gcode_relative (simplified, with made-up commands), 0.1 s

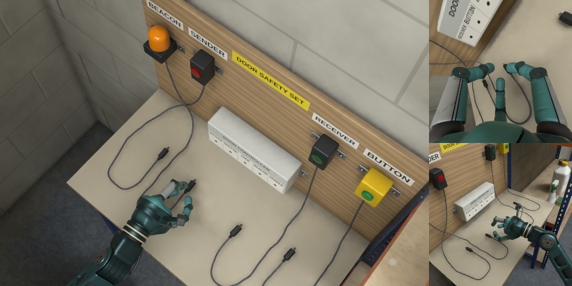R 560 13 82, 83 15 -53, -49 -24 -84, 27, tips 0 -22 152, 19 11 152, -19 11 152. Camera 343 -395 1363, 26 32 -91, 76 -65 -1

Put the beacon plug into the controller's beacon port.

G91 G1 X1.6 Y3.3 Z-7.2 A1.6 B0.6 C-0.3 S27.3
